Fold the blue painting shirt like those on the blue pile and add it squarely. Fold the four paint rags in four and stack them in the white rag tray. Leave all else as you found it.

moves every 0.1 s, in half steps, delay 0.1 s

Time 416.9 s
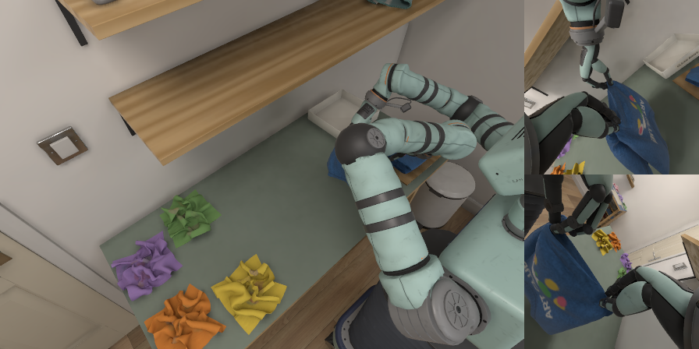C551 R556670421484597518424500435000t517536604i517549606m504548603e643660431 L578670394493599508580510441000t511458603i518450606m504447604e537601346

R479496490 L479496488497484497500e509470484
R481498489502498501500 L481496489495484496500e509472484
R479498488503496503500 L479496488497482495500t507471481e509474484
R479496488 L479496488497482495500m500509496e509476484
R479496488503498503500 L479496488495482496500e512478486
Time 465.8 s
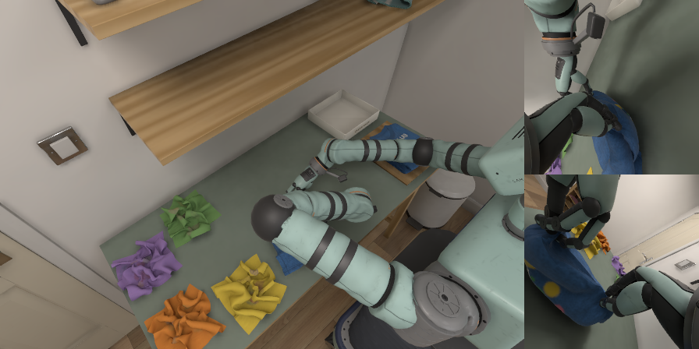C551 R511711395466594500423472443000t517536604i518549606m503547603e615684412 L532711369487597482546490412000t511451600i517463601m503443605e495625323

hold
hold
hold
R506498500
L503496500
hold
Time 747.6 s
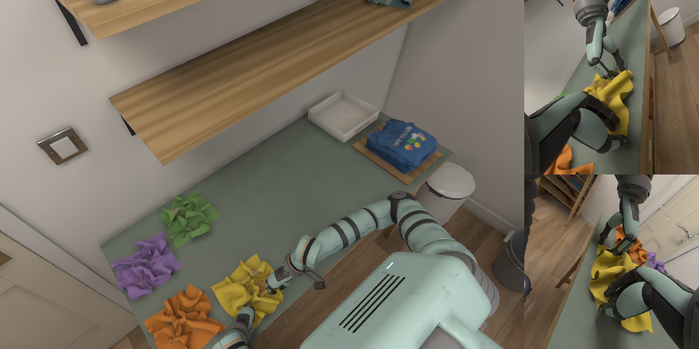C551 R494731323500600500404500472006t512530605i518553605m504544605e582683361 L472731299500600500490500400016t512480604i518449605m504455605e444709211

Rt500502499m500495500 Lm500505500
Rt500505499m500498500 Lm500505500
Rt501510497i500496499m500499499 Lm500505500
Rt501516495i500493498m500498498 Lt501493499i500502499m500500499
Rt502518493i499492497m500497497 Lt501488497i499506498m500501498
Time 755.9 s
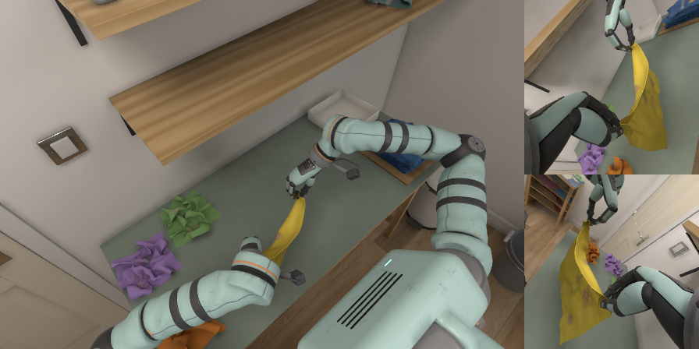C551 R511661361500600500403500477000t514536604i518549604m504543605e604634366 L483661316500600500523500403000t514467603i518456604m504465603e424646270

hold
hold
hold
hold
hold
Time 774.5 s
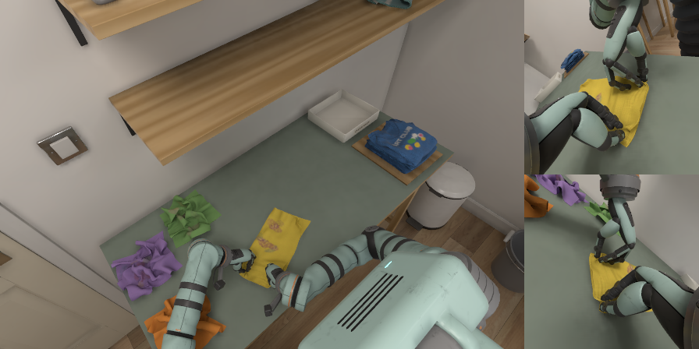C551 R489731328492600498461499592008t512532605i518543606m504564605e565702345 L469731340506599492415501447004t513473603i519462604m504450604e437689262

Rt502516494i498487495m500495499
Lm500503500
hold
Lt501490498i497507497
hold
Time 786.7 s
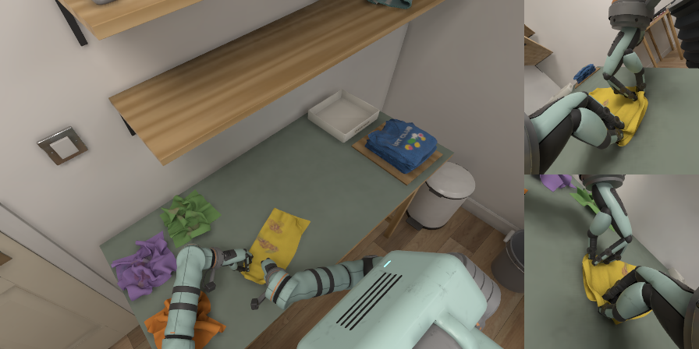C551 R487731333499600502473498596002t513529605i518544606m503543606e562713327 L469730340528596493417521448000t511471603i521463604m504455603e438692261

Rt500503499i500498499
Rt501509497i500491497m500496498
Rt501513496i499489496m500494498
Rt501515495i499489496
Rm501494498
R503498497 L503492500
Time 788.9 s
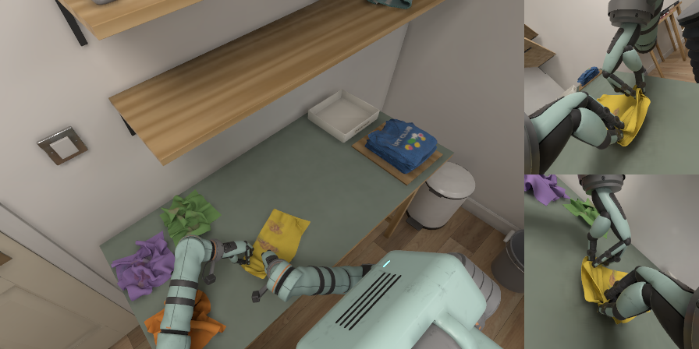C551 R489718335497600503470496595000t513528605i520540605m504542606e560714324 L471718343527596494418520446000t511471603i521463604m504455603e435687263

R515450520504492511500e510488529 L513446516502492507500
R513444522505492512500e510488532 L511442515502490507500
R512442520507492514500e507486532 L509440511502490507500
R510442519505490512500e506484531 L506438508502490507500
R509440518504486508500e495484527 L502438507502486504500
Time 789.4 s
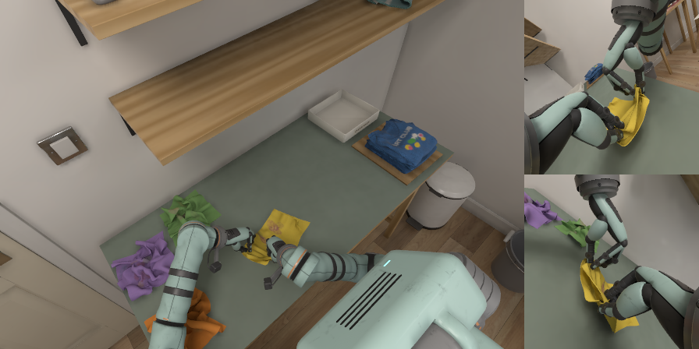C551 R491704341485599507464488593000t513528605i520540605m504542606e562711331 L473704347521598497422515440000t511471603i521463604m504455603e432679267

R506436518502482504500e485484521 L499438504500482500500
R504436517500480500500e474486512 L499436502500480500500
R501436517500480500500e474476525 L499436502500480500500
R501436517502480501500e505436588 L499438502500480500500e491474505
R501436517502480501500e523412613 L502440501500480500500
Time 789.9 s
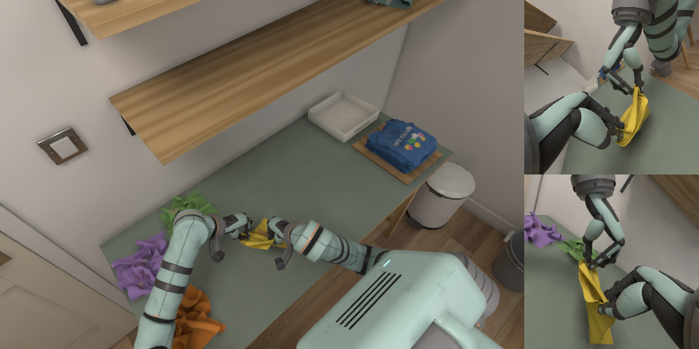C551 R492688346481598504448486584000t513528605i520540605m504542606e558703341 L473687349520598501433514427000t511471603i521463604m504455603e428671267

R503440515500480500500e517422585 L502444501500480500500
R502444510500480500500e508440553 L501448498500480500500
R499450504503480500500e504456535 L500452494503480500500
R495454503503480500500e501464524 L498456490506480500500
R492456501504478501500e499468520 L497460487506480500500
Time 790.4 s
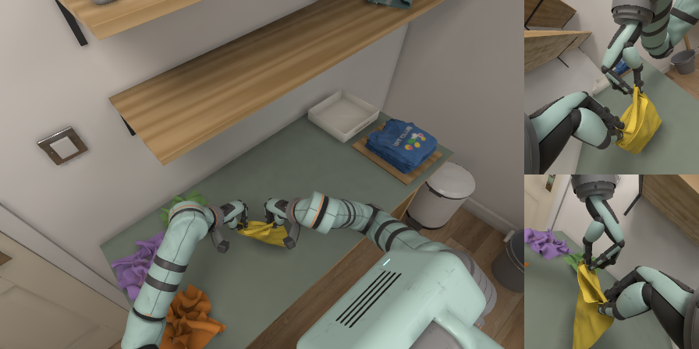C551 R491673350480598502433485573000t513528605i520540605m504542606e561686358 L472673349519598506449515415000t511471603i521463604m504455603e424663266

R493460499504478501500e500472518 L497462487504480501500
R493464499504480501500e500476516 L496464486504480501500
R491464498504480501500e491484508 L493466484504480501500
R491464498506480502500e484492500 L493466481504480501500
R491466495506480502500e481496497 L493468481504480501500
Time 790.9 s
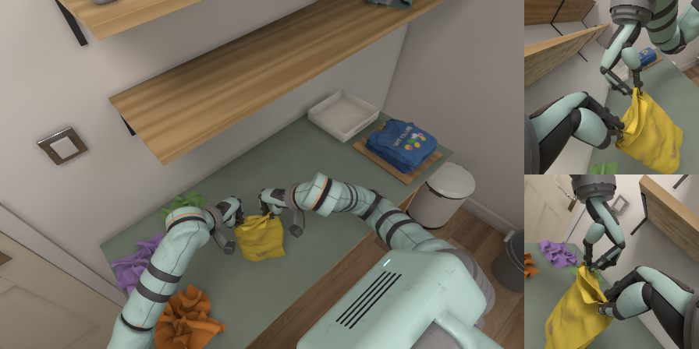C551 R489663351479598502420481557000t513529605i520540605m504541606e560679362 L471663346516598514466519408000t511470603i521463604m504455603e420657262

R491468492506480502500e480498496 L493468481506480502500
R492468491506480502500e478498495 L492468478506480502500
R491470489506480502500 L491470477506482502500
R487470487506482505500 L492472475506482505500
R484470484508482506500 L491472474506482505500
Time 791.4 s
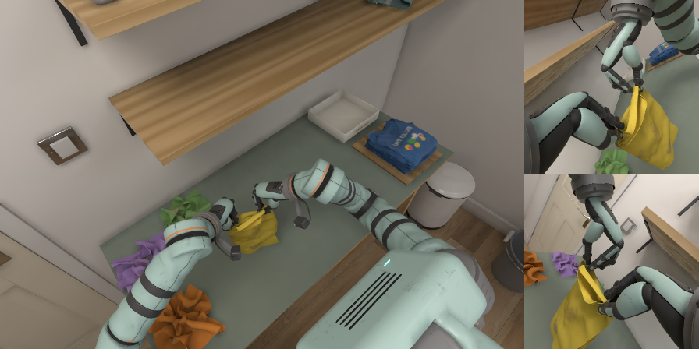C551 R486655349476597504411477539000t513529605i520540605m504541606e554677361 L468655340511597522484523404000t511470603i521463604m504455603e417651258

R483472480509482505500 L489472473507482504500
R483476480507482504500 L490474471507482504500
R483478483506484502500e469502487 L491478474506484505500
R487482487505488504500 L494484479505490504500
R491488489505492504500 L496488483503492503500
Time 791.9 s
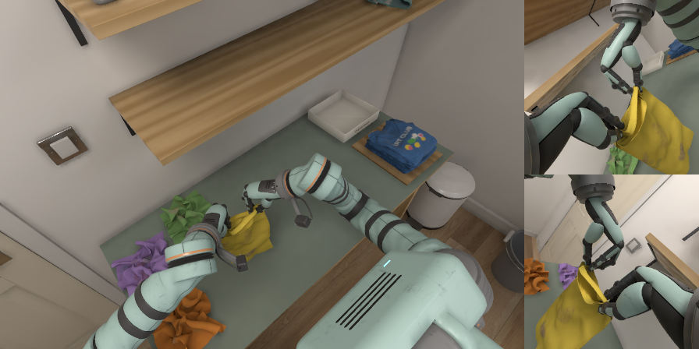C551 R480649344472596506407471523000t513529605i520540605m504541606e547676358 L465649334502596529498529404000t511470603i521463604m504455603e414645252

R497492495
hold
hold
hold
hold
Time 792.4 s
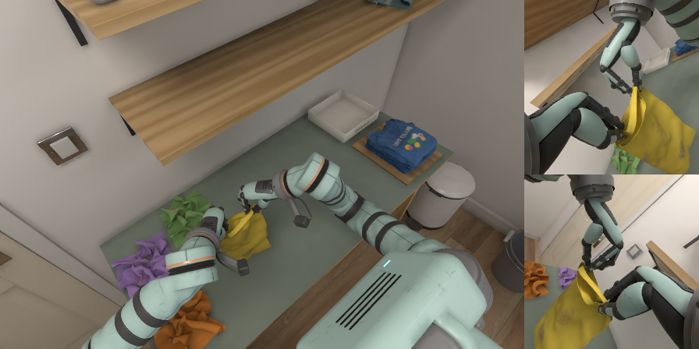C551 R479648344470595506407470520000t513529605i520540605m504541606e546676358 L464649332501595530501530405000t511470603i521463604m504455603e413644252

hold
R503498497
L503496497
hold
hold
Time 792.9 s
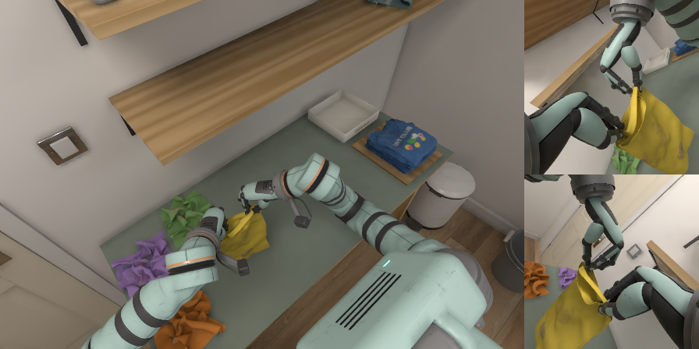C551 R479648344470595506407470520000t513529605i520540605m504541606e546676358 L464648332501595530501530405000t511470603i521463604m504455603e413644252

hold
hold
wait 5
R503494497502498501500 L503494497502498501500
R503490497503496503500 L504490495505496504500
R503486497506492505500 L505486494508494506500
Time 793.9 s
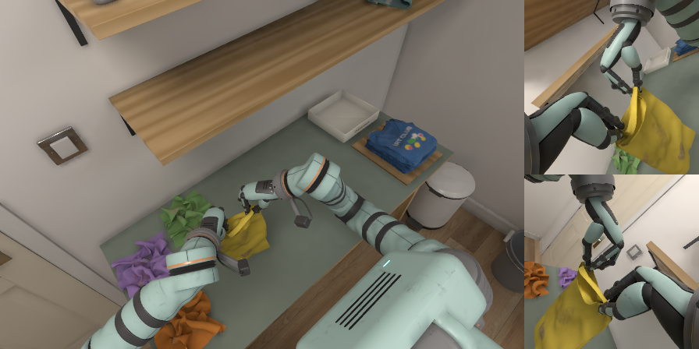C551 R479648344469595507407469519000t513529605i520540605m504541606e546676358 L464648332499595532502532405000t511470603i521463604m504455603e413643252

R504482495509492508500 L508482491509492508500
R504482495511492509500 L508482491509490508500
R503482497509490508500 L505484491509490508500
R503486497508492506500e486510488 L504486493508494506500
R501490496505496504500e488510490 L505490494505496504500
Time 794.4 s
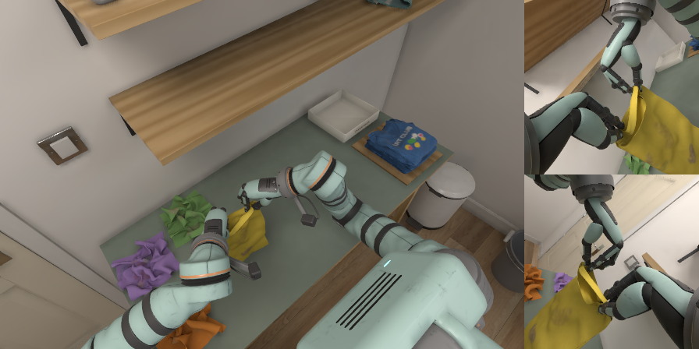C551 R480644343462592512408461508000t513529605i520540605m504541606e544678356 L465644330490592539507540408000t511470603i521463604m504455603e414639253

R500494497503498503500 L504492495
hold
R503496497
hold
hold
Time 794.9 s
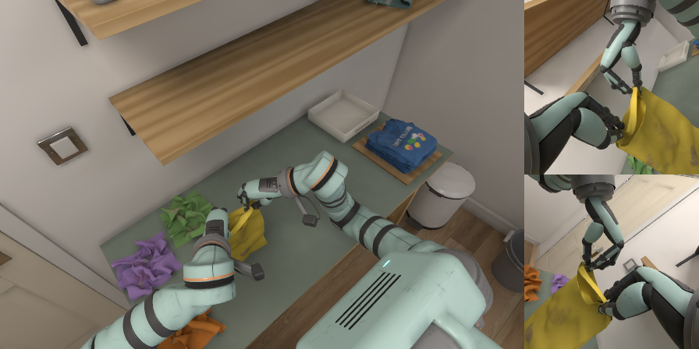C551 R479643343461591512409460507000t513529605i520540605m504541606e543678355 L466643330489591539507540409000t511470603i521463604m504455603e414638253

L501498498
hold
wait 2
B500498500
B501493500
B501486500
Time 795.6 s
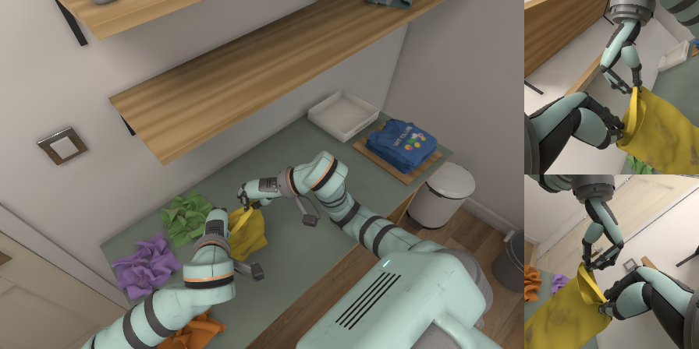C551 R479643343461591513409460507000t513529605i520540605m504541606e544678356 L466643330489591540507540409000t511470603i521463604m504455603e415639254

B502480500
B502475500
B503469500
B503463501
B504458501
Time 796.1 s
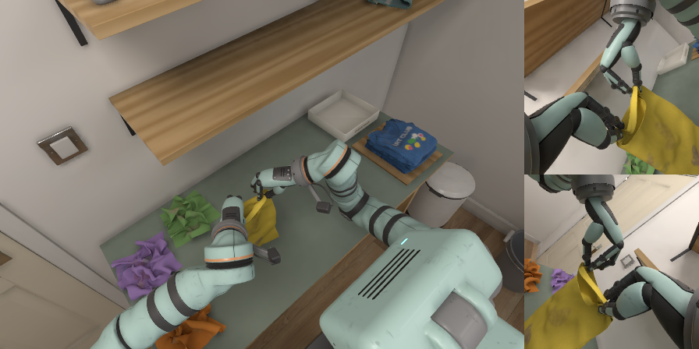C551 R489643353461591513409460507000t513529605i520540605m504541606e555678366 L476643340489591540507540409000t511470603i521463604m504455603e426639264

B504454500
B504449500
B505445500
B505441500
B505437501
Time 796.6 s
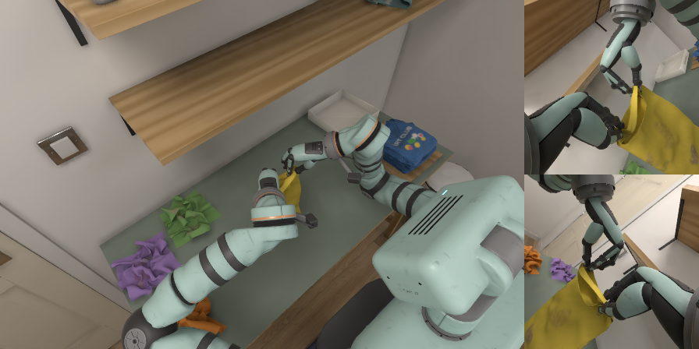C551 R510643372461591513409460507000t513529605i520540605m504541606e576678386 L496643359489591540507540409000t511470603i521463604m504455603e447639284

B506435501
B506433500
B506431500
B506429501
B506428501
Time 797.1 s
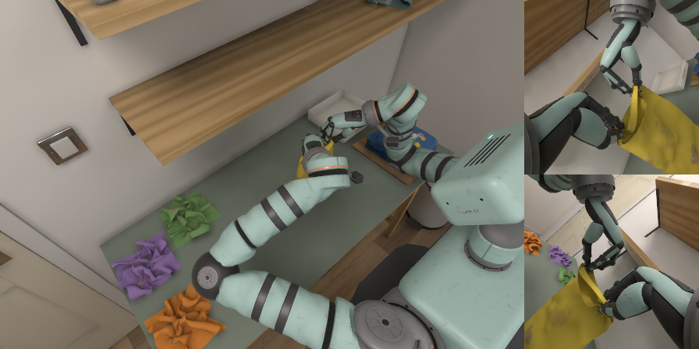C551 R537643397461591512409460506000t513529605i520540605m504541606e603678412 L523643384489591539508540409000t511470603i521463604m504455603e475639309

B506428500
B507429500
B507430501
B506430501
B506432500
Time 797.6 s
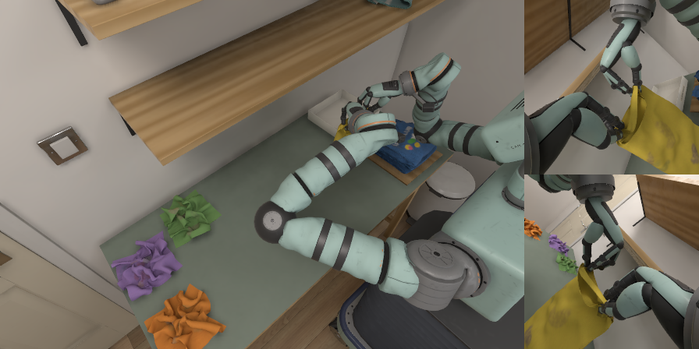C551 R566643425461591512409460506000t513529605i520540605m504541606e632678440 L552643412489591539508540409000t511470603i521463604m504455603e504639336

B506435500
B505437500
B505440501
B505444501
B505449500
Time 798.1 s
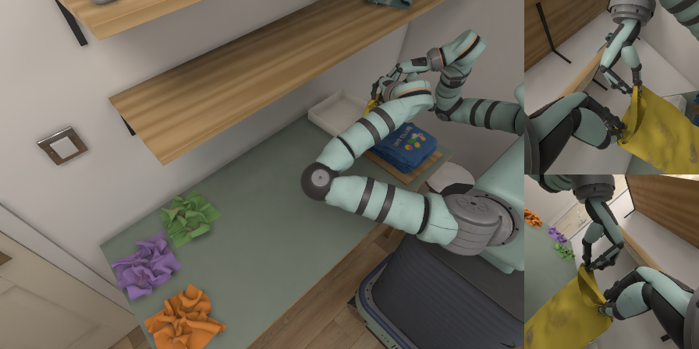C551 R591643449461591512409460506000t513529605i520540605m504541606e657678463 L578643436488591539508540409000t511470603i521463604m504455603e529639360

B504453500
B503458500
B503462500
B503468500
B503474501
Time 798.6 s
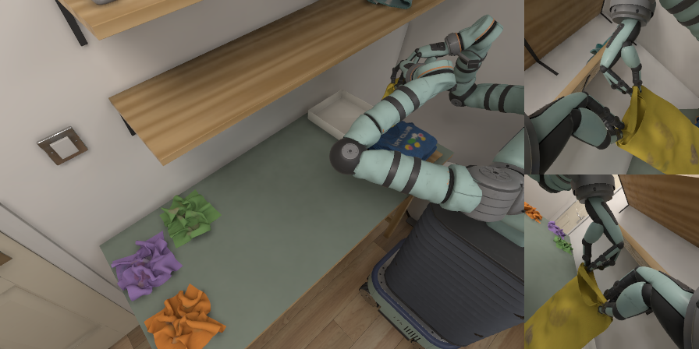C551 R609643466461591512409460506000t513529605i520540605m504541606e673678479 L595643453488591539508540409000t511470603i521463604m504455603e545638376

B502480501
B501485500
B500491500
hold
hold
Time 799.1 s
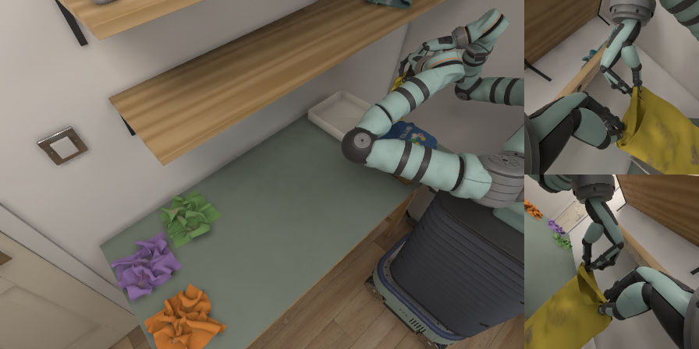C551 R615643472461591512409460506000t513529605i520540605m504541606e678678484 L601643458488591539508540409000t511470603i521463604m504455603e550638380

hold
hold
hold
hold
hold
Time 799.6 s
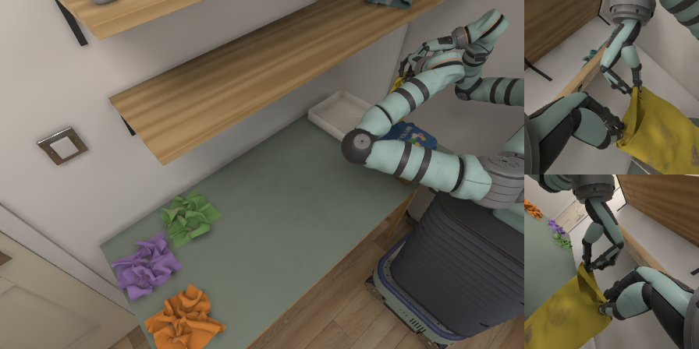C551 R614643471461591512409460506000t513529605i520540605m504541606e678678484 L601643458489591539508540409000t511470603i521463604m504455603e550639380

hold
hold
hold
hold
hold
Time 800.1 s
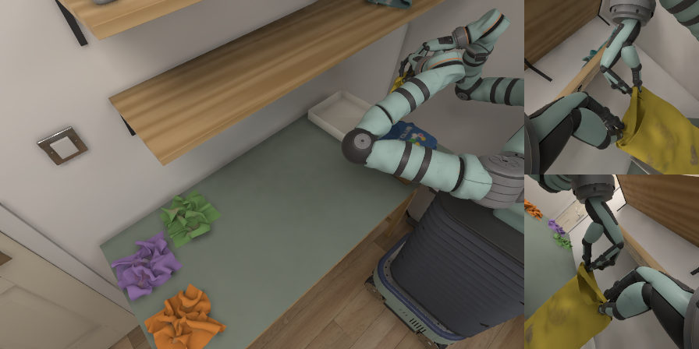C551 R614643471461591512409460506000t513529605i520540605m504541606e678678484 L601643458489591539508540409000t511470603i521463604m504455603e550639380

hold
hold
R502496501502500501500 L502498501502500501500
R499498504505500504500 L499498504505500504500
R496500507508500506500 L496498507508500506500
